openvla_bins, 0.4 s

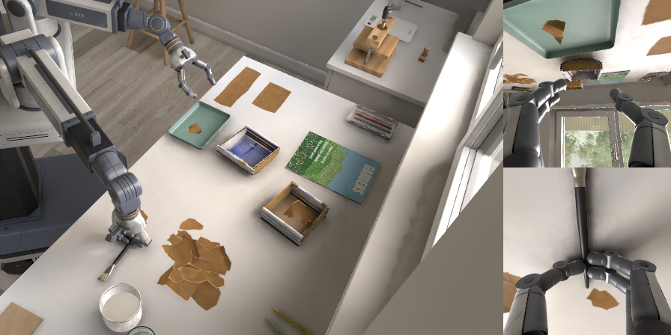R -338 209 1287, -13 64 76, -90 -40 18, 2, tips 0 -12 129, 12 8 130, -12 7 130. L -163 -269 1534, 57 81 15, 68 -56 47, 68, tips 0 42 146, 12 -38 147, -12 -49 147. Camera 1881, 12 -65 -75

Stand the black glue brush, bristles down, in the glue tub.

129 126 125 128 128 128 0 128 128 128 128 128 128 128 128 128 128 128 128 128 128 128 139 128 128 128 128 128 128 128 128 128
